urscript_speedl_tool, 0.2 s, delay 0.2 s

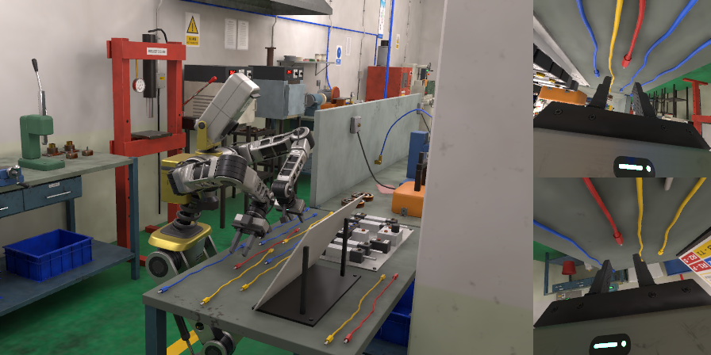R -68 615 1609, -35 71 -61, 87 0 -50, 38. L 141 614 1989, 34 71 62, -87 0 49, 38. Base. Camera 672, 1 22 98, 100 -4 0

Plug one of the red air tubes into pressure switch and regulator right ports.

speedl(in_tool([0.040, 0.002, 0.036, 0.00, 0.00, 0.00]), a=5) # right
rq_move(204) # right
speedl(in_tool([0.039, 0.002, 0.037, 0.00, 0.00, 0.00]), a=5) # left
rq_move(194) # left
set_base([0.000, 0.000, 0.00])
